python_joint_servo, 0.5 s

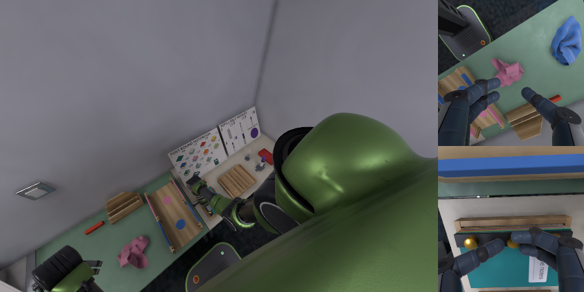R joints -7 9 59 2 -108 4, 406 -177 804, 0 -1 -100, 100 5 0, 14, tips 0 -17 127, 12 9 127, -12 18 131. L joints 13 -11 129 -26 -87 -143, 402 342 1084, 0 0 -100, 57 82 0, 32, tips 0 25 145, 12 -24 147, -12 -24 147. Torso joints 813. Base. Head -39 50. Camera 92 -46 1814, 50 -40 -77, -62 -78 0
right.servo_j([-0.123, 0.154, 1.034, 0.040, -1.886, 0.069])
right.gripper.move(0.014)
right.move_thumb(0.000, -0.017, 0.127)
right.move_index(0.012, 0.009, 0.127)
right.move_middle(-0.012, 0.018, 0.131)
left.servo_j([0.220, -0.190, 2.254, -0.450, -1.512, -2.502])
left.gripper.move(0.032)
left.move_thumb(0.000, 0.025, 0.145)
left.move_index(0.012, -0.024, 0.147)
left.move_middle(-0.012, -0.024, 0.147)
torso.move(0.813)
base.move(0.000, 0.000, 0.000)
head.move(-0.675, 0.873)

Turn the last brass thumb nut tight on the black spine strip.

right.servo_j([-0.233, 0.118, 1.087, -0.326, -1.817, -0.492])
right.gripper.move(0.019)
right.move_thumb(0.000, -0.018, 0.127)
right.move_index(0.012, 0.018, 0.130)
right.move_middle(-0.012, 0.019, 0.131)
left.servo_j([0.221, -0.190, 2.255, -0.449, -1.512, -2.502])
